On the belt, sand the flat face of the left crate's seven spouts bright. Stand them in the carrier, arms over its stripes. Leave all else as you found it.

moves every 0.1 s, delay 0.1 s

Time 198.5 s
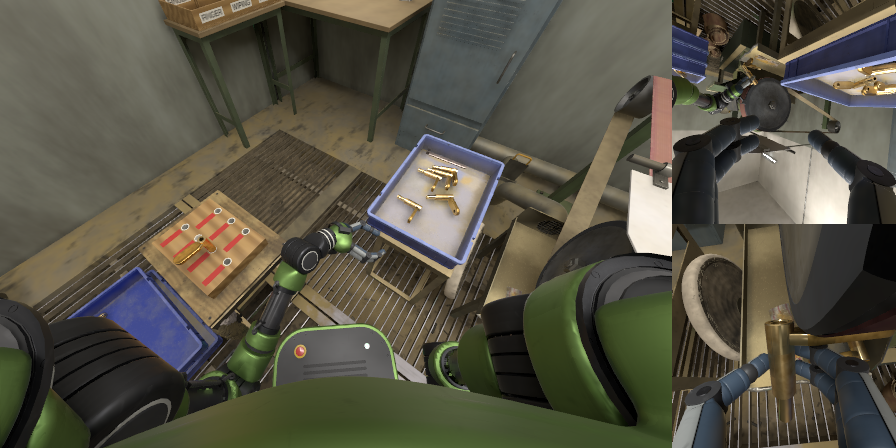C559 R662701278540577550578500438020t500479644i512516647m488516646e568660244 L533652322594534501497504600051t500535645i512466646m488466646e443660231 E496558

hold
hold
hold
hold
hold
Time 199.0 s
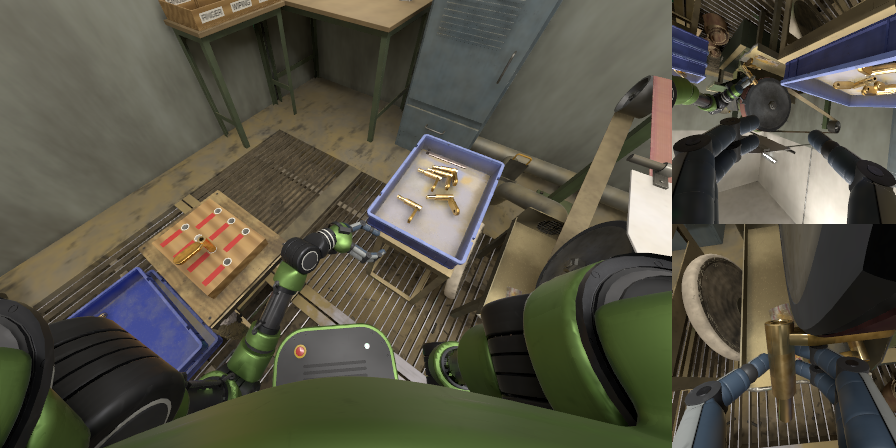C559 R662701278540577550578500438020t500479644i512516647m488516646e568660244 L533652322594534501497504600051t500535645i512466646m488466646e443660231 E496558

hold
hold
hold
hold
hold
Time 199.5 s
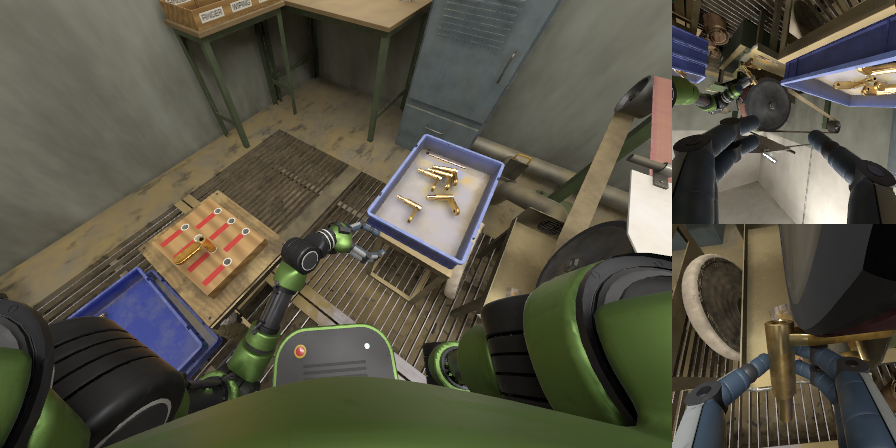C559 R662701278540577550578500438020t500479644i512516647m488516646e568660244 L533652322594534501497504600051t500535645i512466646m488466646e443660231 E496558

hold
Rt500527489i500468482
hold
hold
hold
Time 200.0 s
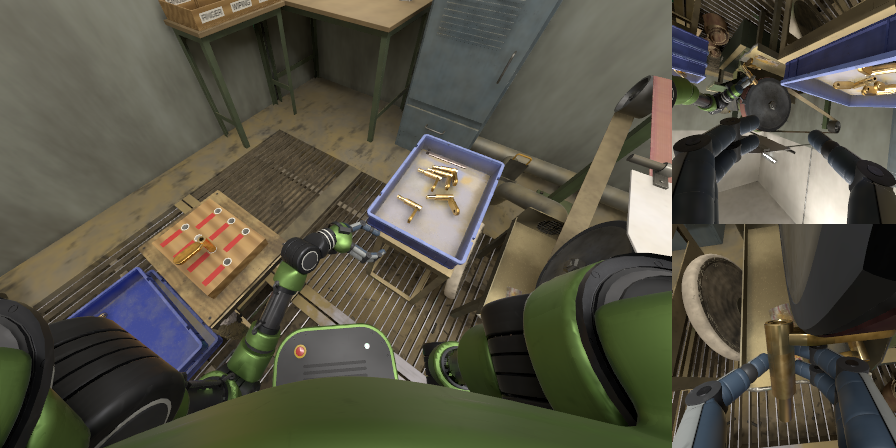C559 R662701278540577550578500438020t500479644i512516647m488515646e568660244 L533652322594534501497504600051t500535645i512466646m488466646e443660231 E496558

hold
R499495499
R499494498
R498493497
R498492497
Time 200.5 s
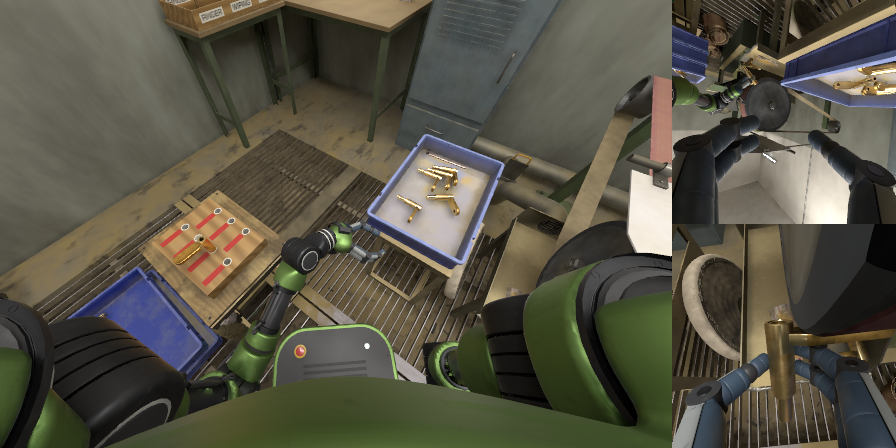C559 R662701278540577550578500438020t500479644i512516647m488515646e568660244 L533652322594534501497504600051t500535645i512466646m488466646e443660231 E496558

R497491497
R497491496
R497491496
R497491496
R497491496
